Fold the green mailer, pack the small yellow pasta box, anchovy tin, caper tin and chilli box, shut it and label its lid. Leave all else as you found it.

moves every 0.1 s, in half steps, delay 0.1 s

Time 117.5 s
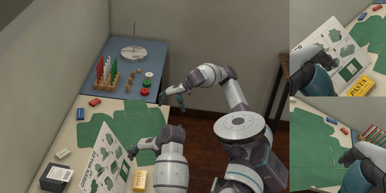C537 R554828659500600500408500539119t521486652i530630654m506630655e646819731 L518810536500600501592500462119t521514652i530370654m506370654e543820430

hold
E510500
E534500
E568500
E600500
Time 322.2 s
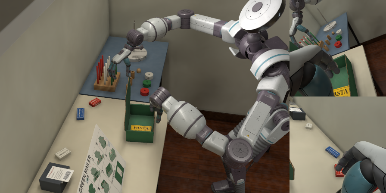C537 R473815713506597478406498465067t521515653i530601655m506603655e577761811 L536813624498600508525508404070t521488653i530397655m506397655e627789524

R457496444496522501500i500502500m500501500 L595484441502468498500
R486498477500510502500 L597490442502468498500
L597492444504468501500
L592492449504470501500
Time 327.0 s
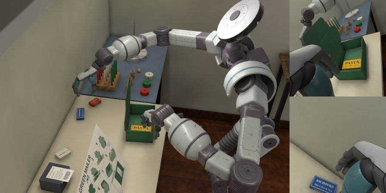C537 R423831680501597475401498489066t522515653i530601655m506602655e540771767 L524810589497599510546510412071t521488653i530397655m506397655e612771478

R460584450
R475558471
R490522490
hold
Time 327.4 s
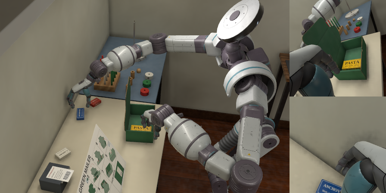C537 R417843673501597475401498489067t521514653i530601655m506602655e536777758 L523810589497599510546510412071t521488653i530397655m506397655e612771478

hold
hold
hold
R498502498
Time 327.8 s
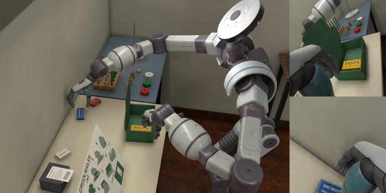C537 R418842673500597475401497489067t521514653i530601655m506602655e536777758 L524810589497599510546511412071t521488653i530397655m506397655e612770478

hold
R500500500
hold
hold
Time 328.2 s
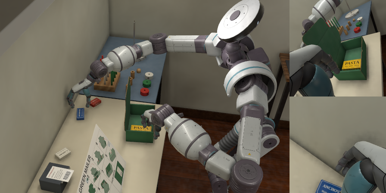C537 R418842673500597475401497489067t521514653i530601655m506602655e536777758 L524810590497599510546511412071t521488653i530397655m506397655e612770478

hold
R500538500e500510494
R500570500500502500500e502526488
R502578502e505532486
R500556500e502524490
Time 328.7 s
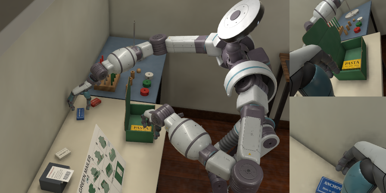C537 R418852673500597475401498490067t521514653i530601655m506602655e536781756 L524810589497599510546510412071t521488653i530397655m506397655e612770478

R500526502
R502512500
hold
hold
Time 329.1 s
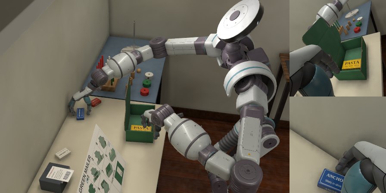C537 R418857673500597475401497490067t521514653i530601655m506602655e536783755 L524810589497599510546511412071t521488653i530397655m506397655e612771478

hold
hold
hold
R502498502
hold
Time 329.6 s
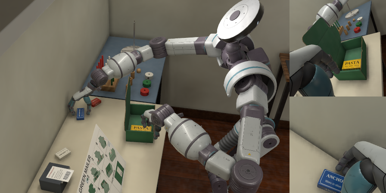C537 R418857673500597475401497490067t521514653i530601655m506602655e536783755 L524810589497599510546511412071t521488653i530397655m506397655e612771478

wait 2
Rt500501500i500498500m500498500
Rt500505500i500495500m500495500
Rm500495500
Rt500504500i500495500m500495500
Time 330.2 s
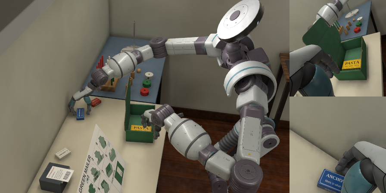C537 R418857673500597475401497490059t522518653i530597655m506598655e537783755 L524810589497599510546511412071t521488653i530397655m506397655e612771478

Rt500504500i500495500m500495500
Rt500504500i500494500m500495500
Rt500504500i500494500m500495500
Rt500504500i500494500m500495500
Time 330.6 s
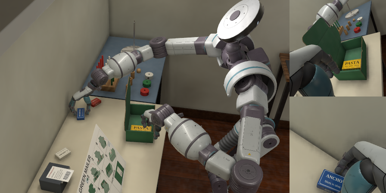C537 R418857673500597475401497490049t522522653i530591655m506592655e537783755 L524810589497599510546511412071t521488653i530397655m506397655e612771478

Rt500504500i500494500m500495500
Rt500504500i500497500m500495500
Rt500501500m500499500
Rt500506499i500496499
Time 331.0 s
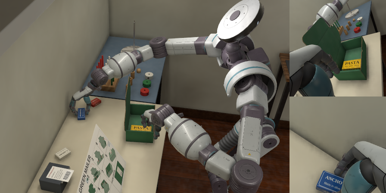C537 R418857673500597475401497490044t522523654i530588655m506588655e537783755 L524810589497599510546511412071t521488653i530397655m506397655e612771478

Rt500510498i500494498m500498499
Rt500512498i500492498
hold
Ri500491499m500495499
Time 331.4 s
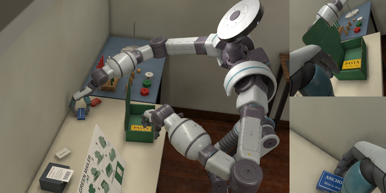C537 R418857673500597475401497490043t521525653i530587655m506589655e537783755 L524810589497599510546511412071t521488653i530397655m506397655e612771478

R500498500
R500486500t501512498
R500472500
R506458506
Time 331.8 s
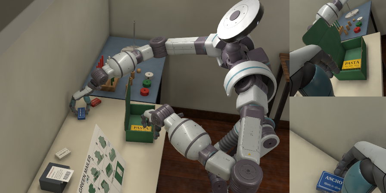C537 R418854673500597475401497490042t521524653i530586655m506588655e537782756 L524810589497599510546511412071t521488653i530397655m506397655e612771478

R516454513
R527444523
R533442527
R523460521e515476533
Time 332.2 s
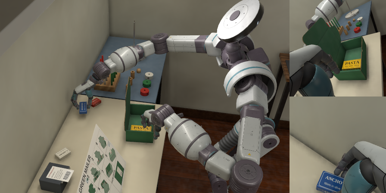C537 R423843677499597475400497491042t521524653i530586655m506588655e540777764 L524810589497599510546511412071t521488653i530397655m506397655e612771478

hold
hold
hold
hold
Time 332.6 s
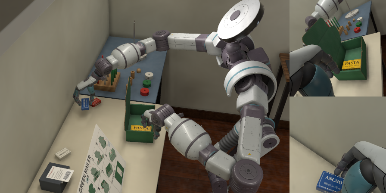C537 R424842678500597475401497490042t521524653i530586655m506588655e541776765 L524810589497599510546511412071t521488653i530397655m506397655e612770478

hold
R502496502
hold
hold
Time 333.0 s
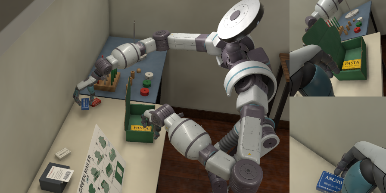C537 R424841679500597475401497490042t521524653i530586655m506588655e541776765 L524810590497599510546511412071t521488653i530397655m506397655e612770478

hold
R525488531
R550476562500498500500
R565470579500496500500
R571472573t502512499e563476576
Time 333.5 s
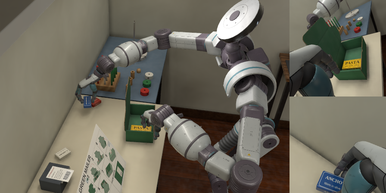C537 R430838686500597475401497490042t521524653i530586655m506588655e549773776 L523810589497599510546511412071t521488653i530397655m506397655e612770478

R572476567500494498500e565474573
R572478561500492498500e567474569
R576482555500492498500e568476563
R580486551498492498500e570476559
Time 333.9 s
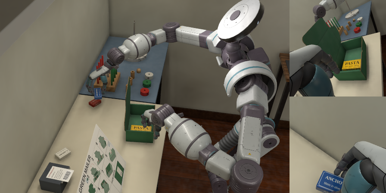C537 R445833700500597476401497485042t522524654i530586655m506588655e563768791 L524810589497599510546511412071t521488653i530397655m506397655e612770478

R584488547498490498500
R588490545500488498500
R594490544500486498500
R598492542498482498500
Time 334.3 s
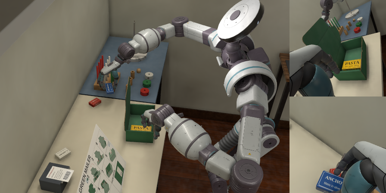C537 R463830710502597476402497478042t522524654i530586655m506588655e579764802 L524810590497599510546511412071t521488653i530397655m506397655e612770478

R601494536498482498500
R601494530500484498500
R599494522500488498500
R596494510498492498500
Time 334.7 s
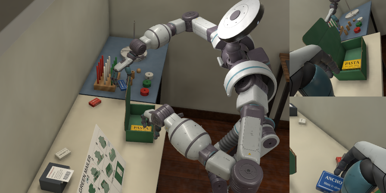C537 R484829717505597476406497467042t522524654i530586655m506588655e597758811 L524810590497599510546511412071t521488653i530397655m506397655e612770478

R596496492498494498500
R597496474
R596498456
R588498439500500498500
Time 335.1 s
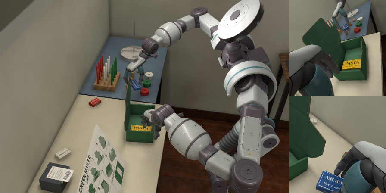C537 R505828714506597476407497464042t522524654i530586655m506588655e609753814 L524810590497599510546511412071t521488653i530397655m506397655e612770478

R569500427e496502500
R545500422e468512491
R518500409500504500500e437528482
R500502396500508500500
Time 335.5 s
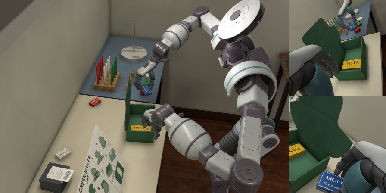C537 R517827699506597476406497465042t522524654i530586655m506587655e603756813 L524810589497599510546511412071t521488653i530397655m506397655e612770478

R492506388498512502500
R490506388498516504500
R490510390500522504500
R488516395500528504500e391582422
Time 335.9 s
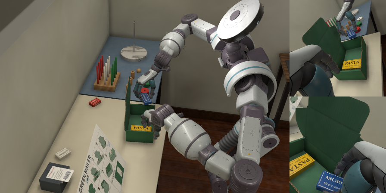C537 R516828676502597474403495475042t522524654i530586655m506588655e581770802 L524810589497599510546510412071t521488653i530397655m506397655e611770478

R489548416500532504500e413588421
R490582442500534502500e443590428
R495602472500522502500e480576453
R498598494e507554476
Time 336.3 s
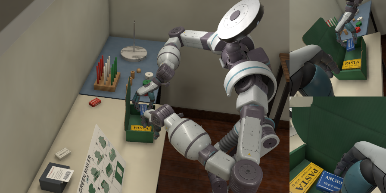C537 R513840659495596474400494498042t522524654i530586655m506587655e568788788 L524810589497599510546510412071t521488653i530397655m506397655e612770478

R500576504502502500500t500512498m500497499e514534493
R502550504e510520496
R502532500e506512498
R500520502e504508500
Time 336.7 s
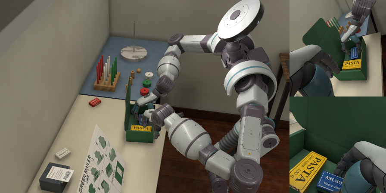C537 R513854659494596474400493499042t522524654i530586655m506588655e570793786 L524810590497599510546510412071t521488653i530397655m506397655e612770478

R500512502e502504500
R500510502500500500500
hold
hold
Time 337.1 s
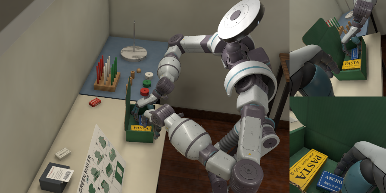C537 R513855659494596474400493499042t522524654i530587655m506588655e571793786 L524810589497599510546511412071t521488653i530397655m506397655e612770478

R500510500t500506499i500496499m500498499 L484486503500486500500t500502500i500497499m500497499
Rt499500500i500499500m500500501 L468470507500474500500t500506500i500494499m500494499
R500508502t500499500i500501500m500501500 L460464508500468500500t500509500i500491500m500491500
R500504502i500501500m500501500 L460466508500468498500t500511500i500490500m500489500
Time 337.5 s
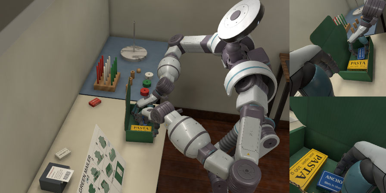C537 R513855659494596474400493499044t522523654i530588655m506589655e571793786 L519805590496599510559510420081t521493653i530391654m506391654e608772479

R500500500t500499500i500501500m500501500 L458466506500468500500
R500494500i500501500m500502500 L458468504500466500500
R500476500t500495500i500505500m500505500 L456468504498466502500
R500452500t500493500i500510500m500507500 L456468504498466502500
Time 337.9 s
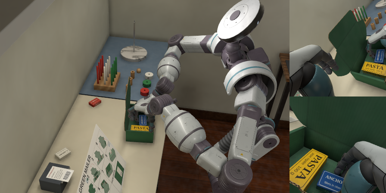C537 R513853659494596474400493499049t522521654i530590655m506591655e570793787 L509798591494600508577510437096t521501653i530384654m506383654e600774482

R500426500t500496500i500508500e484466505 L454468504496466502500
R502408504500498500500t500499500i500504500e486454511 L452470504496464500500
R505406524500484500500t500502499i500500499e511432538 L450468502496462502500
R508414548500470500500e544414564 L450466502494460504500e435504534
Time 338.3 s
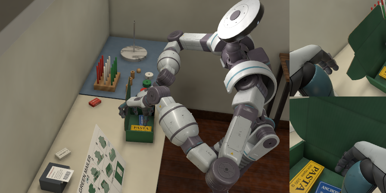C537 R513836661494596474400493495058t522518653i530597655m506597655e569783790 L499791592493600505591509459097t521501653i530384654m506383654e588777488

R511442576502468498500e575410577 L450466504492460504500e428500539
R510472596504470498500t499500500e593416576 L446468506492462502500
R510492608506474496500e603424570 L440480506492462502500
R508496612508478496500e604432558 L434490505492462500500
